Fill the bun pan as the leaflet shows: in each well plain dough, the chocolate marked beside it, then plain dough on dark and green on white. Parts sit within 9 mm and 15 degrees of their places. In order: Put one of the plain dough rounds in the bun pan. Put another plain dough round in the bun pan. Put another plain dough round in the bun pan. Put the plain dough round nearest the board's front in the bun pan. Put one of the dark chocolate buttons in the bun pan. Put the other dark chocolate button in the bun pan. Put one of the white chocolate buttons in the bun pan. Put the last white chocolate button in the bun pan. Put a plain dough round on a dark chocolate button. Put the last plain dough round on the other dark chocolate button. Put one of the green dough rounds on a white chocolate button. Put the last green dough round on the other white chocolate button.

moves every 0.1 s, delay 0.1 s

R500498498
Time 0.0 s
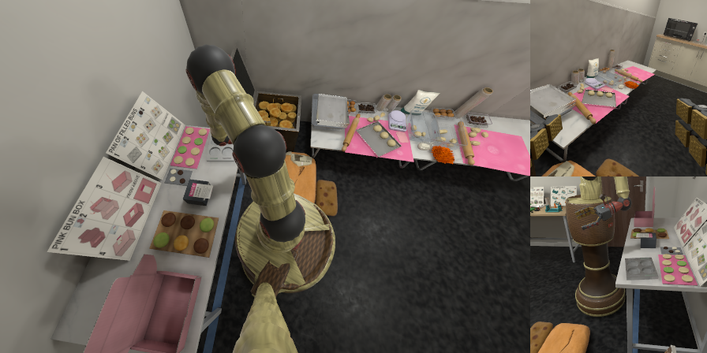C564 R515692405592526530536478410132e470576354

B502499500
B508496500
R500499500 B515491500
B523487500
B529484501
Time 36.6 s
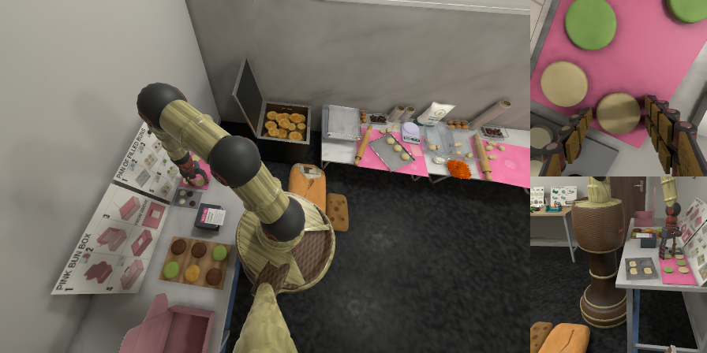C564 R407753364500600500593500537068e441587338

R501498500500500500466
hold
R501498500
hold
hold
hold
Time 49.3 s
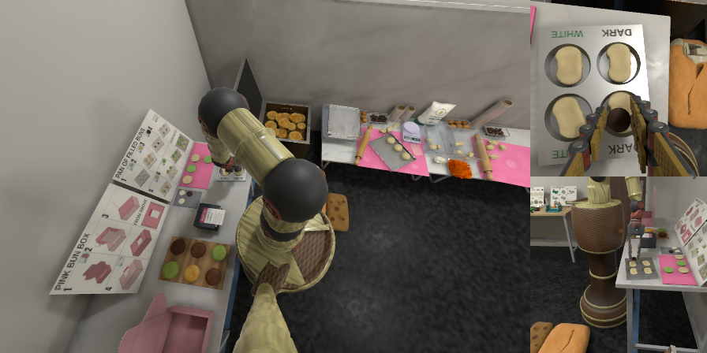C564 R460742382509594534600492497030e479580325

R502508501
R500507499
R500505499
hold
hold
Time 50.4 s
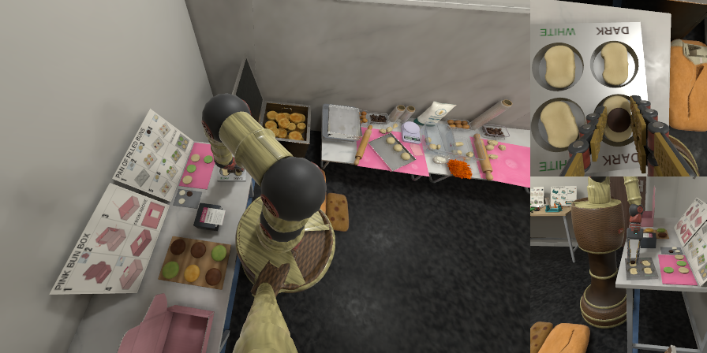C564 R462747383509593535600492497030e480586327

hold
R501498500500500500512
hold
hold
R500499499
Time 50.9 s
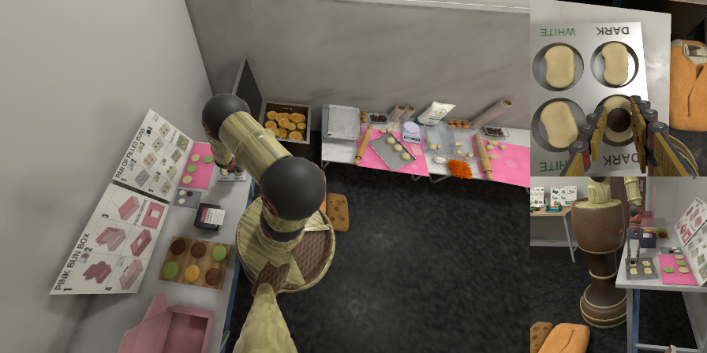C564 R462747383509593535600491497030e479585327

hold
hold
R501498499
hold
hold
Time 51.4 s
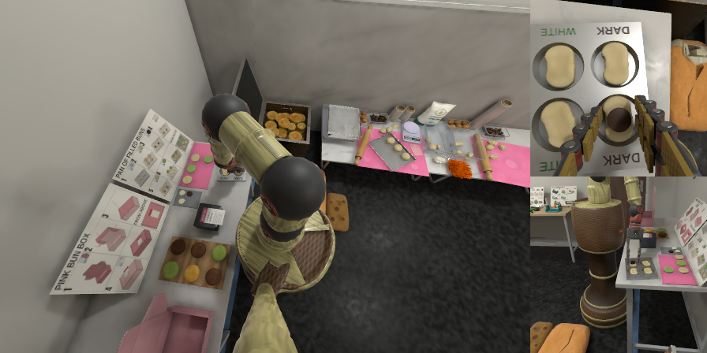C564 R462747383509593535600491497042e479586327

hold
R499490498500499500500
R495482496500497501500
R482481488500493501500
R470487478500490501500
R458493473501487502500
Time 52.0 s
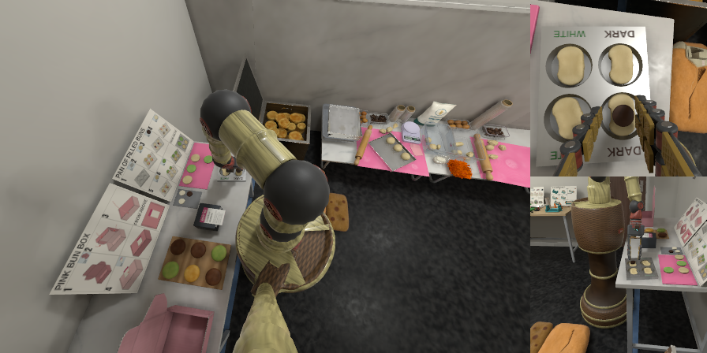C564 R458742381506593535600492502042e479581324

R454498470500485502500
R452499469500485502500
R453499469499485502500
R453499469499485503500
R453499469499485503500
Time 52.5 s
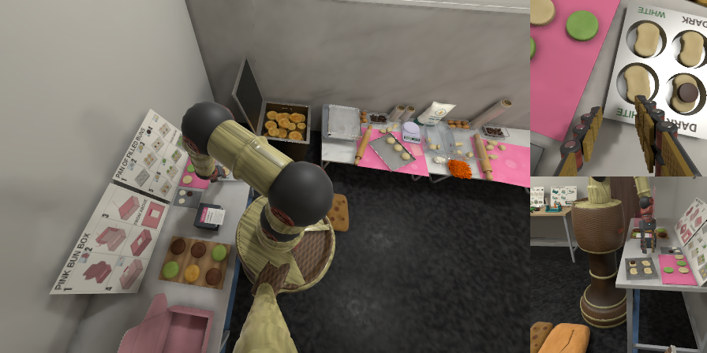C564 R434740366495593536596494527042e472580315

R452499469500485503500
R452499470500484503500
R455499471499485503500
R458498473499486503500
R465499478499488502500
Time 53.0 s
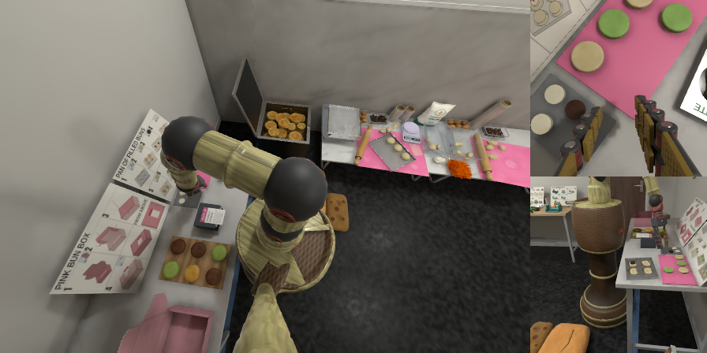C564 R409740351482593533585498552042e463582307

R474498484500491502500
R487499491
hold
hold
hold
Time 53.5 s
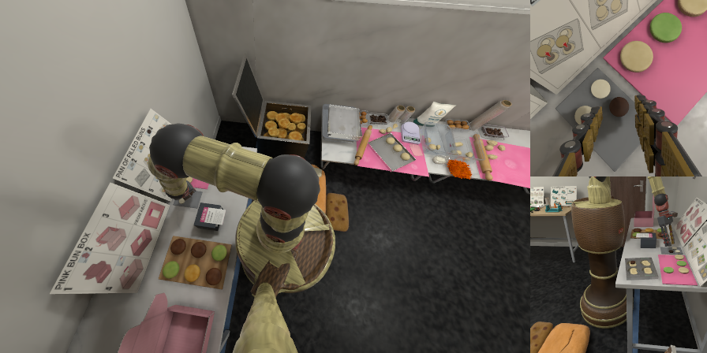C564 R398740343476592531578499562042e459583304

hold
hold
hold
R502499501
hold
hold
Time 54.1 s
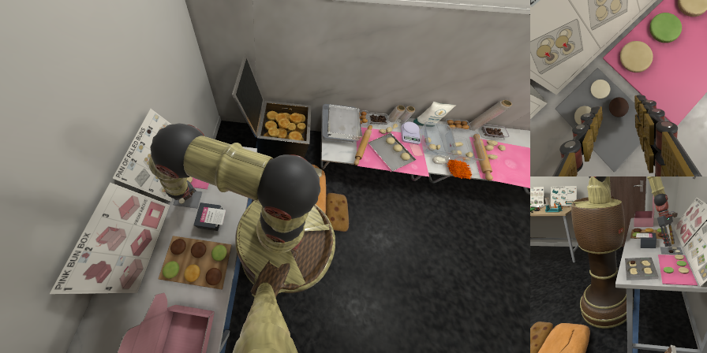C564 R398740344476592531578500562042e459583304

hold
R500501502496500497500
R499503503493500495500
R497505505492500494500
R498506504493499494500
